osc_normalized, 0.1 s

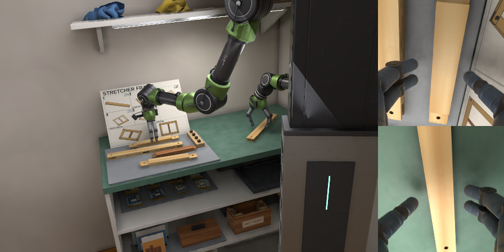R 530 194 41, -2 -6 -100, -35 -94 7, 59, tips 0 -39 145, 12 38 146, -12 38 146. L 352 712 50, -6 -4 -100, 88 47 -7, 59, tips 0 39 146, 12 -38 147, -12 -38 146. Base. Camera -980 188 662, 90 22 -38, 21 -97 -9

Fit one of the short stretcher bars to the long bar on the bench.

[0.008, 0.008, -0.001, 0.000, 0.000, 0.000, 0.06, 0.000, 0.000, 0.000, 0.000, 0.000, 0.000, 0.000, 0.000, 0.000, 0.000, 0.000, 0.000, 0.000, 0.000, 0.000, 0.05, 0.000, 0.000, 0.000, 0.000, 0.000, 0.000, 0.000, 0.000, 0.000, 0.000, 0.000, 0.000]
